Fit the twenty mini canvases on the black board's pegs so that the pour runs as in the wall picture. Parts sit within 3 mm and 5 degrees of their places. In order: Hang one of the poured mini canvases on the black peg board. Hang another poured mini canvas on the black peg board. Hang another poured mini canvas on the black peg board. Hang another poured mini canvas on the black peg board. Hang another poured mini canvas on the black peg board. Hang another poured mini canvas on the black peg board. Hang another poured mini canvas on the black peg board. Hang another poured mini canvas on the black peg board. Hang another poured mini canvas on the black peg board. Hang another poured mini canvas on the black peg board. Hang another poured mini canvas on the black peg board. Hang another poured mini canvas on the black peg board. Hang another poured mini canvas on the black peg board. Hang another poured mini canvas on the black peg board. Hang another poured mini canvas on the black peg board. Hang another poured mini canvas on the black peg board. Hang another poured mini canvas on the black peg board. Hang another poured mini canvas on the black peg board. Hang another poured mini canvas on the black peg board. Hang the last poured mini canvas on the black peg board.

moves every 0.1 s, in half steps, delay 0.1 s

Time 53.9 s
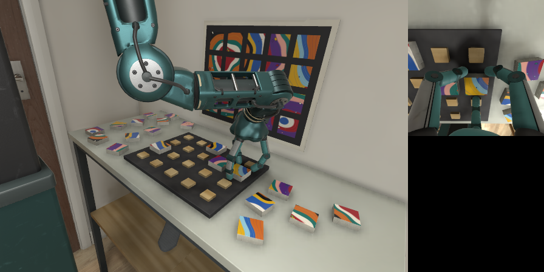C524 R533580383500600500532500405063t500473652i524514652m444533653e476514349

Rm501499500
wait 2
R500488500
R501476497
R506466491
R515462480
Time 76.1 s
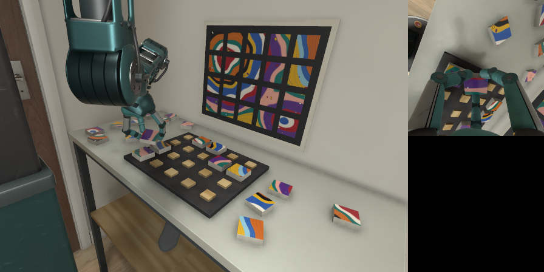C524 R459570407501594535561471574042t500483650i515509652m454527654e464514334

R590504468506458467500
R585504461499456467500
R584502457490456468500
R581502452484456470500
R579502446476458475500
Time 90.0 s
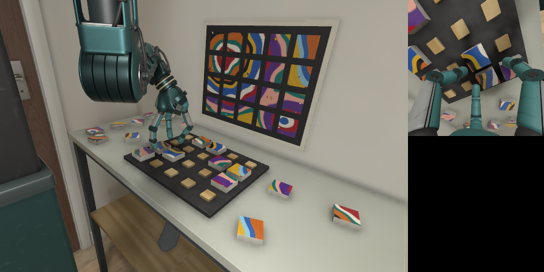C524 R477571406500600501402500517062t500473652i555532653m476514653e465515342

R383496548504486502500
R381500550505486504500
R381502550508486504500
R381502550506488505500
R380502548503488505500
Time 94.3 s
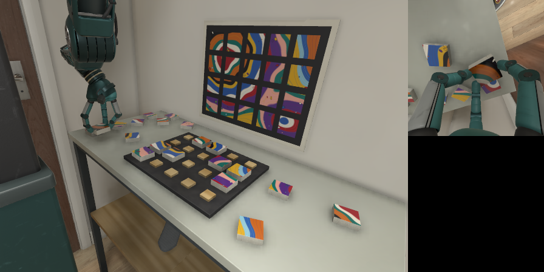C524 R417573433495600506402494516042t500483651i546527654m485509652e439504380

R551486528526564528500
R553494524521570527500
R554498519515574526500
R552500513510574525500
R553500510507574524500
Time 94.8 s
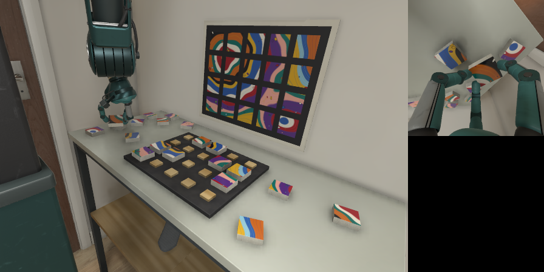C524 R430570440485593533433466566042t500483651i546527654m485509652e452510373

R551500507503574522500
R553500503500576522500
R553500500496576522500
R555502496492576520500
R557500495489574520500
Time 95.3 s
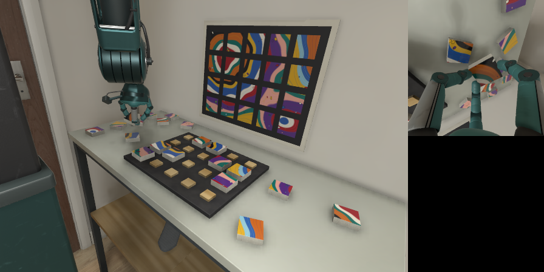C524 R445570441492591542499458591042t500483651i546527654m485509652e460512368

R559502491486574519500
R560502488484574518500
R560502485481576518500
R564500483477574516500
R565500482476572514500
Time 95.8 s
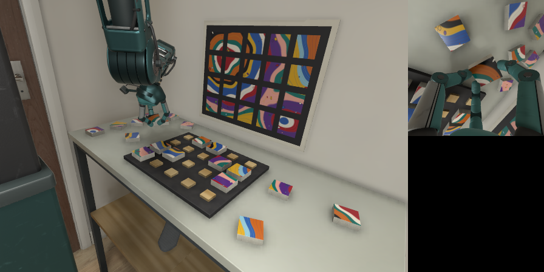C524 R461571438502596529565477573042t500483651i546527654m485509652e466512368

R566498479475572512500
R566496479475572512500
R567498481476572511500
R565502482480572509500
R559506487485568506500
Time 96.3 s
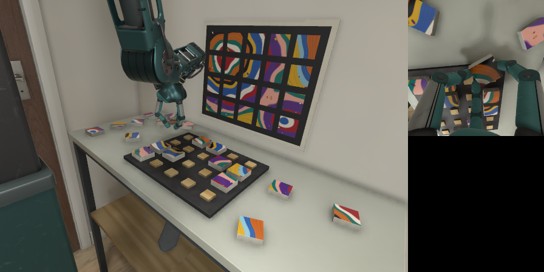C524 R478570432501600505598498518042t500483651i546527654m485509652e472511370

R548510496494558502500
R532514500497538499500
R514516500500520500500
R504510499502508499500
hold
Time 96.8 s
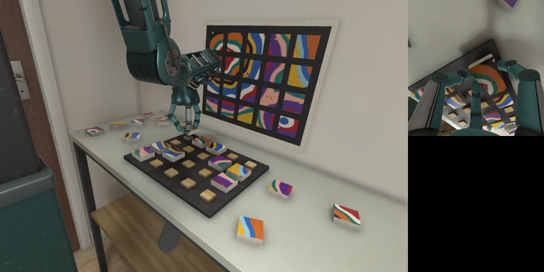C524 R487574430499600500598501480042t500483651i546527654m485509652e476511368

R500500500
hold
hold
R498508501
R498518501
R497522499
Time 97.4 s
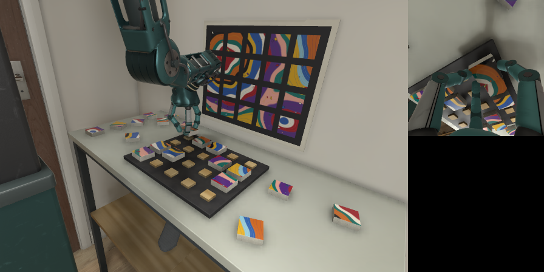C524 R487575430500600500598500480042t500483651i546527654m485509652e476511368

R500522500500502500500
R500518500
R500512500
R500506500
hold
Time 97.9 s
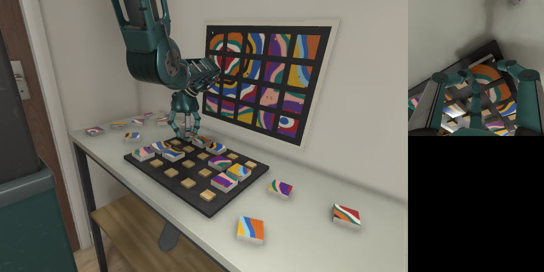C524 R487580430500600500598500479042t500483651i546527654m485509652e476511368

hold
Rt500490500i510506500m494504500
Rt500492499i514508499m494503499
Rt500493498
Rt500495500m493504500
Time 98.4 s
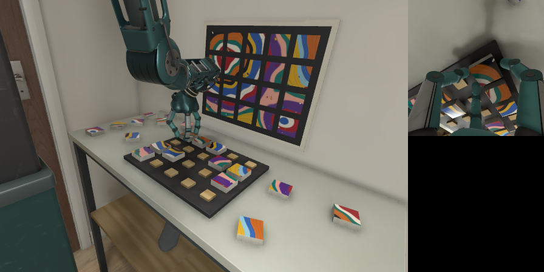C524 R487580430500600500598500479057t500475650i555532654m481511651e476511368

Rt500498502i500500499m495503501
Ri497498500
Ri496498500m499500501
Rt500500501
hold
hold
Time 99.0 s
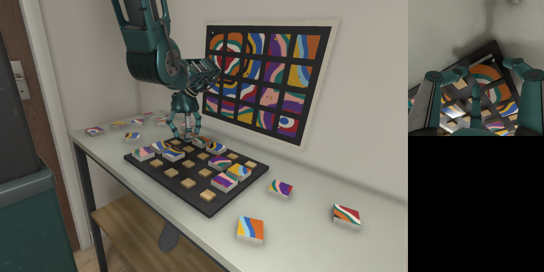C524 R487580430500600500598500479063t500473652i556532653m476514652e476511368

hold
R500488500
R502476499
R509466492500504500500
R520462479500512500500
R544466455500526500500
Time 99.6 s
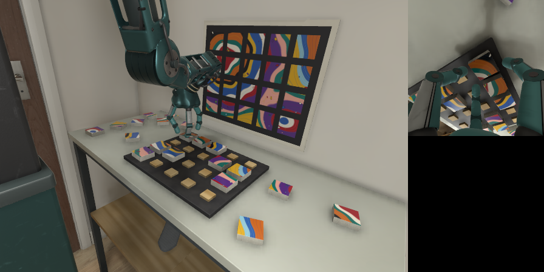C524 R489574429500600500597500477063t500473652i555532653m476514652e476512367

R569474434500538500500
R583486419498546501500
R591496414498550501500
R591500414499550498500
R591502414499550498500
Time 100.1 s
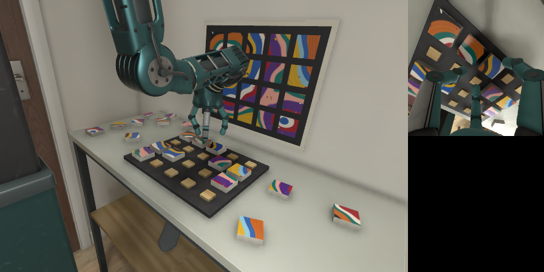C524 R508570410499600501582501442062t500473652i555532653m476514652e475514356

R593502412499552498500
R593500412499552498500
R593500412497552499500
R593502412497550499500
R596502413499550498500
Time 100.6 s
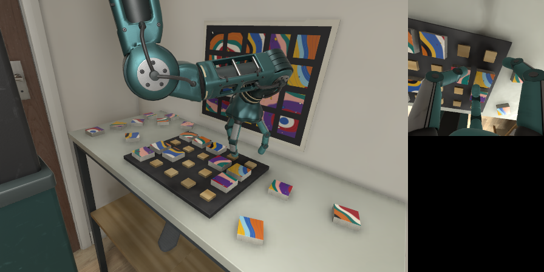C524 R532570387499600501546501411062t500473652i555532653m476514652e477514350

R594500411499552498500
R594500411497552499500
R594500411496552498500
R594500411498552497500
R594500411499550498500
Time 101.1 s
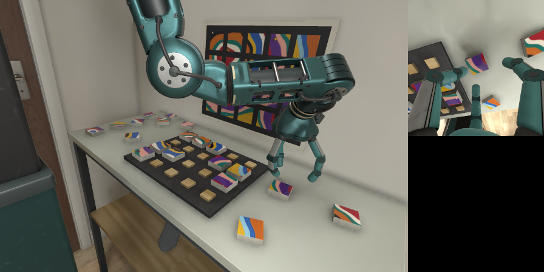C524 R557570363499600500500500400062t500473652i555532653m476514652e490511346

R593502412499550498500
R591506416499550498500
R576516427499542498500
R560524442499532498500
R535526466499520498500
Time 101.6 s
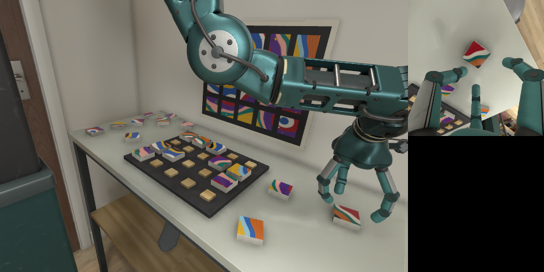C524 R579572341499600501459500409062t500473652i555532653m476514652e507503338

R514520488
R502512499499502498500
hold
hold
hold
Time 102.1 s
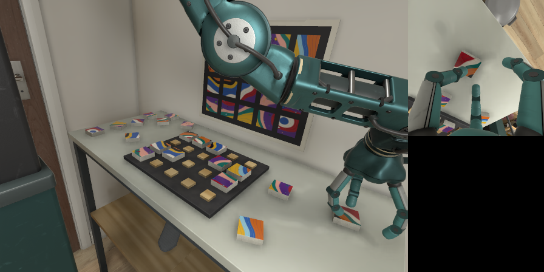C524 R583576338500600500453500412062t500473652i555532653m476514652e512500336

Rt500487500i491495500m498501500
Rt500477502i482490500
Rt500476501
Rt500476499i486492500
R500500500t500484498i488493500
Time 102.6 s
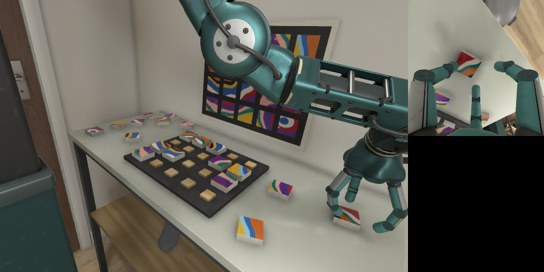C524 R583576338500600500453500412067t500450654i540523653m475515652e512500336

Rt500490499i488493500
Ri490494500
hold
hold
hold
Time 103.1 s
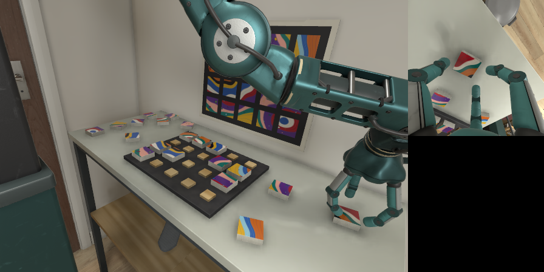C524 R583576338500600500453500412065t500436653i526515653m474515652e512500336

R498510501
R498520501
R501526502
R501526502
R500522500
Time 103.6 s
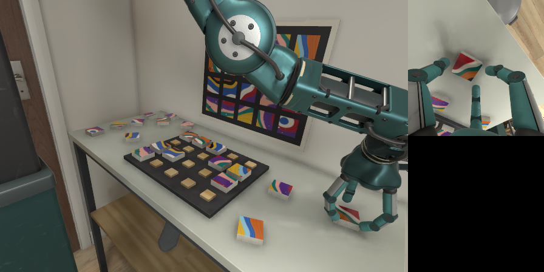C524 R583580338500600500453500412065t500436653i525515653m474515652e514499335

R498518501
R500510500
hold
hold
hold
Rt500512500i493496500m506496501
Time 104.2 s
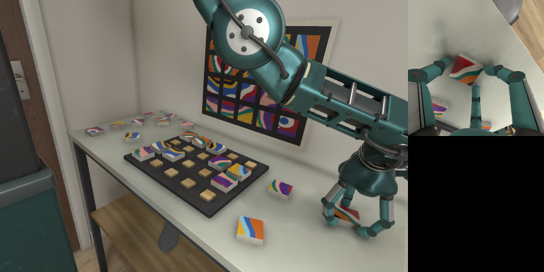C524 R583583338500600500453500412065t500436653i525515653m474515652e516497335

hold
Ri493496500m507496501
Rt500503500m505497500
Rt500502500i495497499m504498499
Rt500504500i494497499m505497498
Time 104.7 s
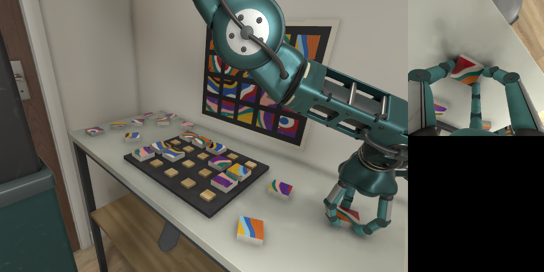C524 R583583338500600500453500412048t500447653i519511653m481511654e516497335

Rt500505499i493496498m506497497
Rt500506499i493496497m506497497
Rt500508499i494497496m505497497
Rt500509499i496498497m503498498
hold
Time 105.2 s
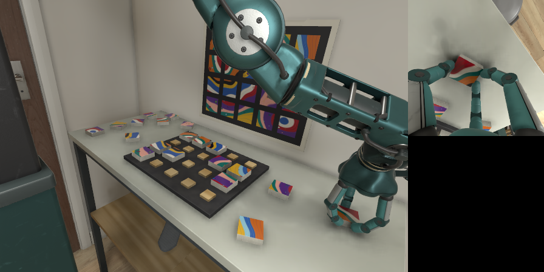C524 R583583338500600500453500412042t500446652i515509652m485509651e516497335

hold
R500488500
R500476500
R497466502
R488462508500496500500
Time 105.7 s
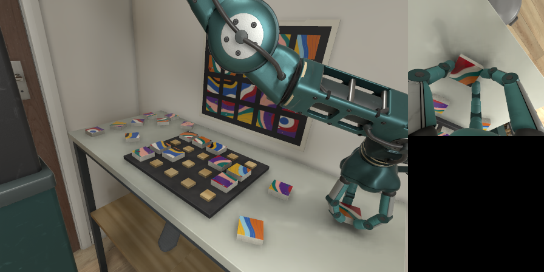C524 R583580338500600500453500412042t500447652i516509652m485509651e514498335

R471456525500486500500
R447454543498478501500
R425466561498468501500
R410484571501460502500
R404496575501458502500
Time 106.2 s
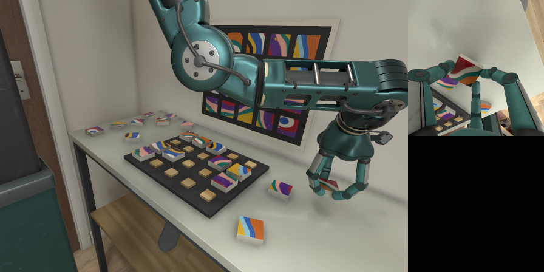C524 R570570349500600499471500404042t500447652i516509652m485509651e501507340

R405500577501458502500
R405500577501456502500
R407500576501456502500
R404502575501458502500
R404502575501458502500
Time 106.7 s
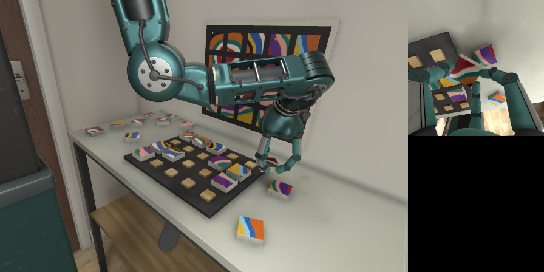C524 R545570369500600500510500401042t500447652i516509652m485509651e482513347

R404500575501458502500
R407500576501458502500
R407500576501458502500
R408500575501458502500
R408502575501458502500
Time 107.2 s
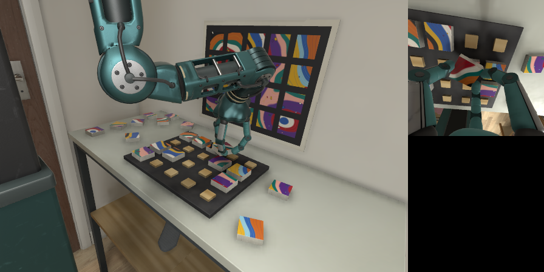C524 R519570389500600499547499412042t500447652i516509652m485509651e468515347

R409504572501460502500
R419510565501464502500
R433516555501470502500
R457518537503482501500
R481516518503492501500
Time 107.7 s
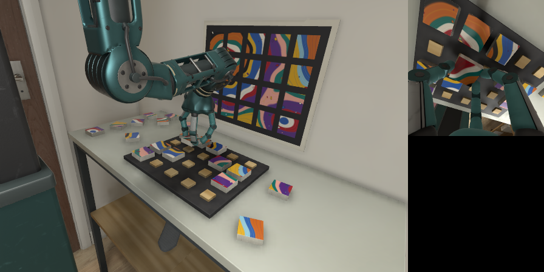C524 R498572406501600499573499432042t500447652i516509652m485509651e465515347

R495512506
hold
R500500500501500502500
hold
R501502502
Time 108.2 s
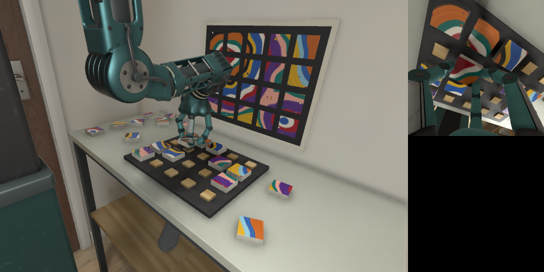C524 R497574407500600500575500434042t500447652i516509652m485509651e466515347

R501510502500498500500
R502518503500496500500
R503520501500496500500
R503520501
R500518500
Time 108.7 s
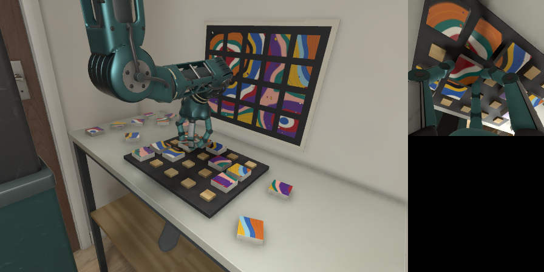C524 R497578408500600500576500435042t500447652i516509652m485509651e466515348

R500512500
R500506500
R500502500
hold
hold
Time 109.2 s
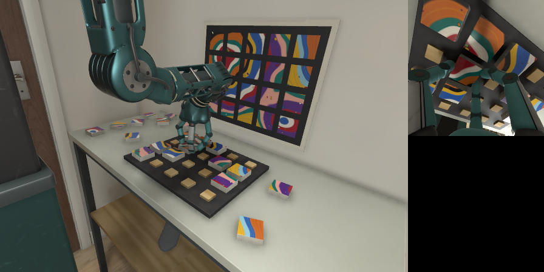C524 R497580408500600500576500435042t500447652i516509652m485509651e467515348

Rt500486500i506503499m494503499
Rt500482498
Rt500480497i506503499m494503499
Rt500494499i507504501m493504501
Rt500504502i504502502m496503502
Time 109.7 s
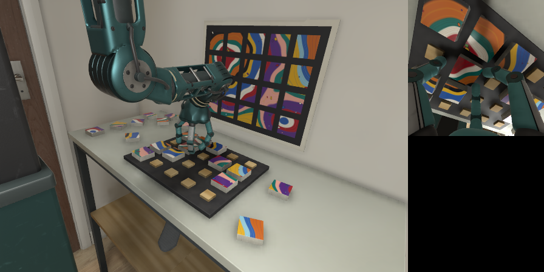C524 R497580408500600500576500435063t500428650i521512650m480512650e466515348

Rt500508502
Rt500506502i500500501
Rm500500501
Rt500502500
hold
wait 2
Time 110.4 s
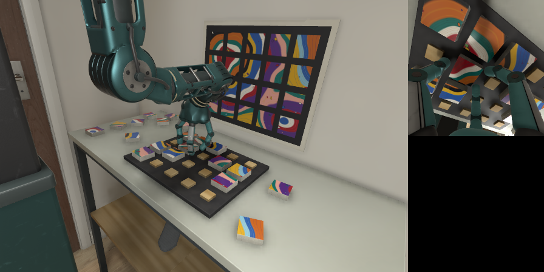C524 R497580408500600500576500435062t500437652i524514652m476514652e466515348

R500488500
R500478500
R498476501500508500500
R499478503500520500500
R499482503500536500500
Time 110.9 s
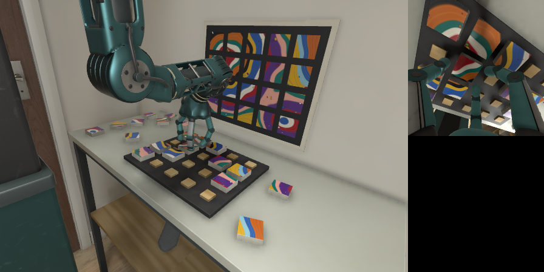C524 R497576408500600500573500432062t500437652i524514652m476514652e466515347

R498484504500548500500
R498486504500556500500
R499486506500556500500
R499490506500552500500
R499492506500544500500
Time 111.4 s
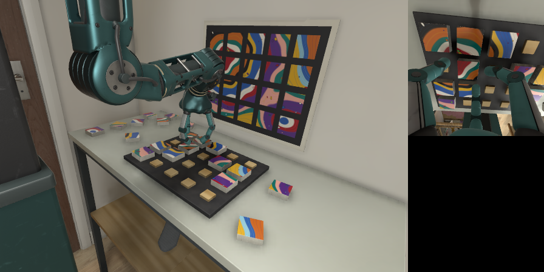C524 R497572409500600500536500407062t500437652i524514652m476514652e462515342

R499494503500530500500
R498496501500516500500
R500500500500508500500
R500500500
hold
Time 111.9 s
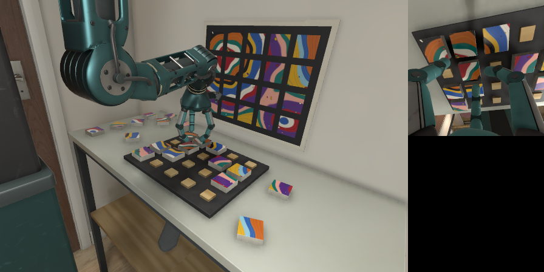C524 R497571410499600500516500401062t500437652i524514652m476514652e460515340

hold
B500500501
B496500507
B488500518
B479499533
R495498496 B471499546
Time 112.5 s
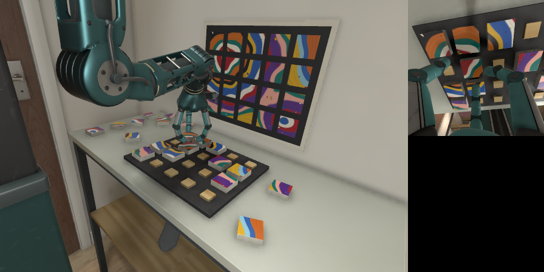C524 R492571409499600500519500402062t500437652i524514652m476514652e459515338

B464498557
R495498496 B459498565
B455497571
R500500500 B452496575
R500498500500498500500 B451496577
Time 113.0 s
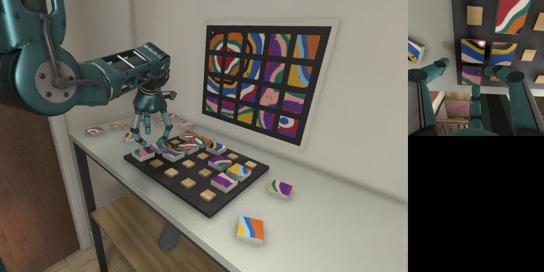C524 R461571399500600500541500409062t500437652i524514652m476514652e445515324

B451496576
B453496573
B456497567
B461497558
R504502502 B468498549
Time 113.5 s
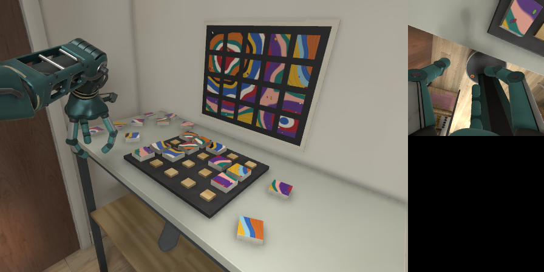C524 R428570378500600500564500424062t500437652i524514652m476514652e434515301

B475498537
B483499524
R502502504500502500500 B492499512
B503499504
B514499504
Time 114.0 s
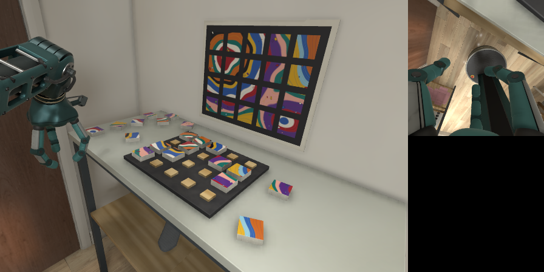C524 R418571367500600500571500430062t500437652i524514652m476514652e430515290

B526499509
R502502508 B538500515
B548501520
B556501520
B562501520
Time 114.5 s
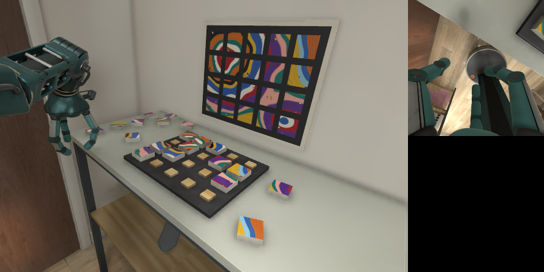C524 R416571385500600500574500432062t500437652i524514652m476514652e431515305

B565501520
B565501521
B564501520
R498500498 B560501519
B554501517
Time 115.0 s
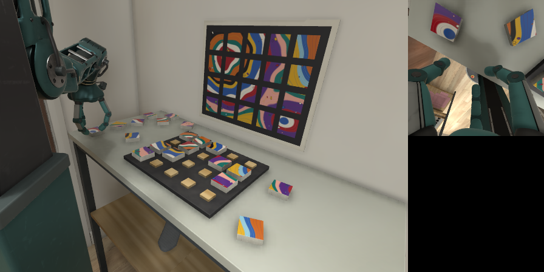C524 R411571419500600500578500437062t500437652i524514652m476514652e431515339

B544501515
R501498496 B534501511
B522501507
hold
hold
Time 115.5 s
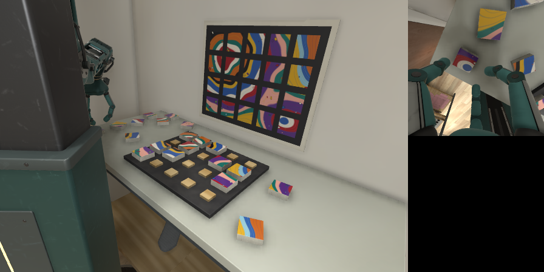C524 R407571438500600499581500441062t500437652i524514652m476514652e430515361

hold
hold
hold
hold
hold
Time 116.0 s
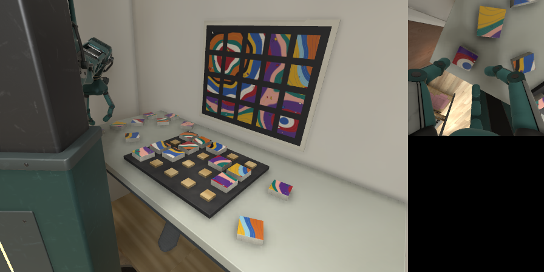C524 R407571436500600500581500441062t500437652i524514652m476514652e430515361

hold
hold
R498508500
R493520503
R491530506
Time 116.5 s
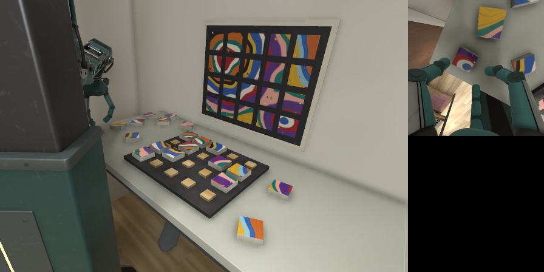C524 R407572437500600500580500441062t500437652i524514652m476514652e430515361

R493534505
R495534503
R498532502502502500500
R498530500
R500524498
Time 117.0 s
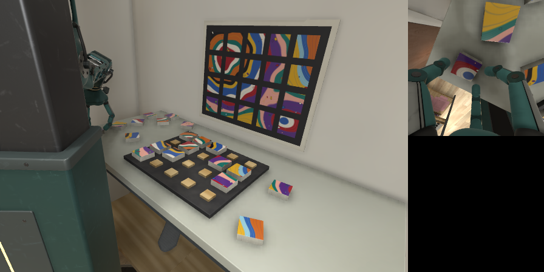C524 R405581438500600500580500440062t500437652i524514652m476514652e430515363

R500514500
hold
hold
hold
Rt500511500i493496500m507496500
hold
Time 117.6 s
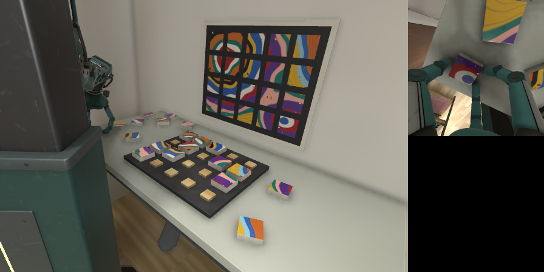C524 R405583438500600500580500440062t500437652i524514652m476514652e430515363

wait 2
Rt500504500i498499500m503498500
Rt500506500i497498499m504498499
Rt500507500i496498499m505497499
Rt500508500m505497498
Rt500509500i496497499
Rm504497497
hold
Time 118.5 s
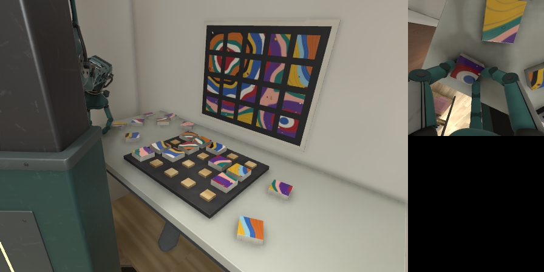C524 R405583438500600500580500440045t500447653i517510653m483510653e430515363

hold
R500488500
R502476500
R506462501500496500500
R516454499500488500500
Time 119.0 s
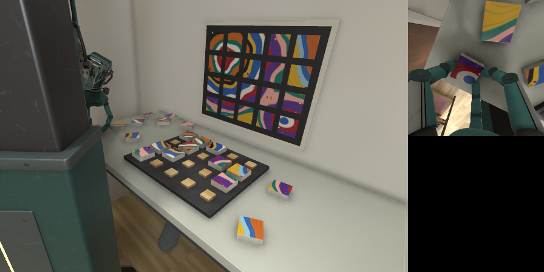C524 R406580438500600500580500440044t500447653i517510653m483510652e430515362

R541452499500472500500
R566458495498454500500
R583472492498442500500
R592484488500438498500
R597490483503438496500
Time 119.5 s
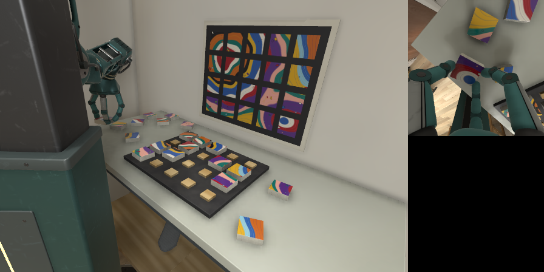C524 R421570436500600501596500473044t500447653i517510653m483510652e429515365

R599490481509442495500
R601492490521452487500
R600494497532462477500
R597496493532464467500
R594498484527462460500
